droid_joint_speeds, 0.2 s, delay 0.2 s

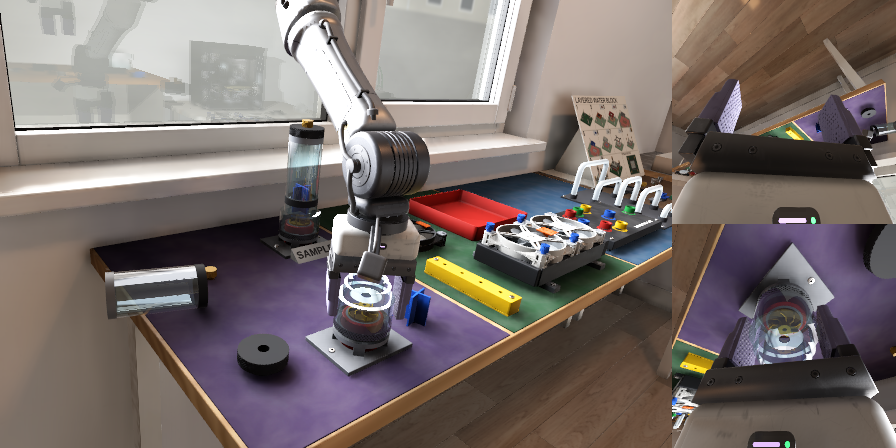R joints -6 15 -41 70 9 -56 28, 225 -163 63, 0 0 -100, 17 -99 0, 71. L joints 20 -5 -4 72 -3 -93 6, 522 165 284, 0 0 -100, 0 -100 0, 94. Torso joints 716. Base. Camera 752 -178 360, -93 -6 -36, -10 99 10

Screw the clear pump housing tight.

[-0.23, -0.45, 0.83, 0.00, -0.34, -0.01, 1.45, 0.30, 0.00, 0.00, 0.00, 0.00, 0.00, 0.00, 0.00, 0.00, 0.000, 0.000, 0.000, 0.00]
